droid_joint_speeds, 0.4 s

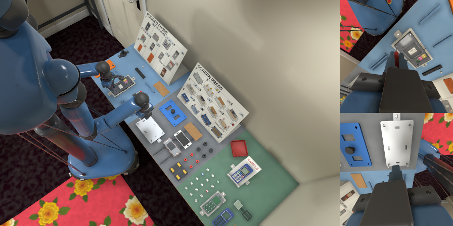R joints 12 -12 125 0 -112 69, 367 -271 135, 0 0 -100, -99 -15 1, 0. L joints -39 -12 119 -1 -105 166, 319 42 99, 0 0 -100, 80 60 0, 13. Torso joints 792. Base. Camera 151 -775 1407, 25 31 -92, 79 -62 0

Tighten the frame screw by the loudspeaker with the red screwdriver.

[0.00, 0.00, 0.00, 0.00, 0.00, 0.00, 1.00, 0.00, -0.01, -0.02, -0.01, 0.03, 0.00, 0.99, -0.001, 0.000, 0.000, 0.000]
